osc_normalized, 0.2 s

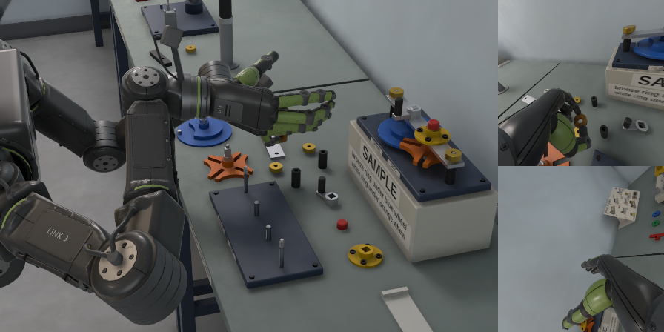R 489 -224 483, 90 44 4, 43 -88 -21, 96, tips 15 -12 123, 21 106 124, 4 106 125, -13 107 122, -28 104 102. L 607 224 97, 30 -27 -91, -73 -69 -4, 13, tips 17 -27 107, 17 -65 108, 6 -45 62, -10 -43 56, -22 -42 51. Base. Camera 143 -1241 1027, 22 81 -54, 96 -26 -1

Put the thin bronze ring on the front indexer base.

[0.000, 0.000, 0.000, 0.000, 0.000, 0.000, -1.00, 0.000, 0.000, 0.000, 0.000, 0.000, 0.000, 0.000, 0.000, 0.000, 0.000, 0.000, 0.000, 0.000, 0.000, 0.000, -0.165, -0.243, -0.003, -0.003, 0.003, -0.090, 1.00, 0.000, 0.000, 0.000, 0.000, 0.000, 0.000, 0.000, 0.000, 0.000, 0.000, 0.000, 0.000, 0.000, 0.000, 0.000, 0.000, 0.000, 0.000]
